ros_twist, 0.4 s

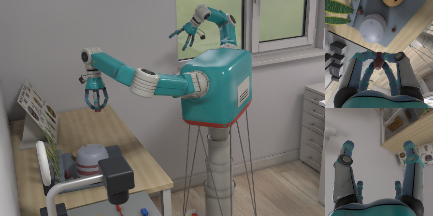R 328 -278 434, 65 1 -76, 53 72 46, 126, tips 0 -73 123, 72 0 123, 0 72 123, -72 0 123. L 343 537 323, -7 10 -99, 51 -85 -12, 20, tips 0 16 122, 16 0 122, 0 -17 123, -17 0 123. Base. Camera -674 1853 920, 44 -82 -35, -89 -46 -5

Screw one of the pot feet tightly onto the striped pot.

right_twist: {linear: {x: 0.000, y: 0.000, z: 0.000}, angular: {x: 0.00, y: 0.00, z: 0.00}}
right_gripper: {position: 0.126}
right_thumb: {thumb_x: 0.000, thumb_y: 0.000, thumb_z: 0.000}
right_index: {index_x: 0.000, index_y: 0.000, index_z: 0.000}
right_middle: {middle_x: 0.000, middle_y: 0.000, middle_z: 0.000}
right_ring: {ring_x: 0.000, ring_y: 0.000, ring_z: 0.000}
left_twist: {linear: {x: -0.017, y: 0.035, z: -0.183}, angular: {x: -0.03, y: 0.02, z: 0.46}}
left_gripper: {position: 0.005}
left_thumb: {thumb_x: 0.000, thumb_y: 0.000, thumb_z: 0.000}
left_index: {index_x: 0.000, index_y: 0.000, index_z: 0.000}
left_middle: {middle_x: 0.000, middle_y: 0.000, middle_z: 0.000}
left_ring: {ring_x: 0.000, ring_y: 0.000, ring_z: 0.000}
cmd_vel: {linear: {x: 0.000, y: 0.000}, angular: {z: 0.000}}
